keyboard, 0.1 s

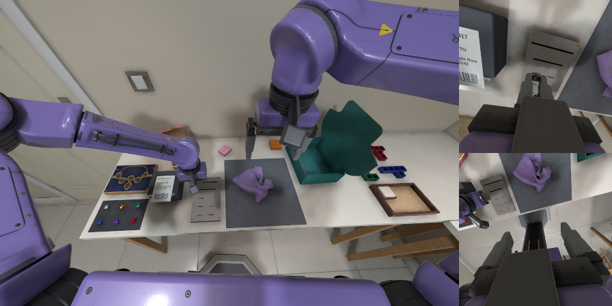R 96 265 219, 0 100 0, 100 0 -3, 94. L -129 552 287, 0 100 0, 99 0 10, 15. Base. Camera 645, 0 77 63, 100 0 0

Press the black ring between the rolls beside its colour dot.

L> a6 r2 w22 q2 x15
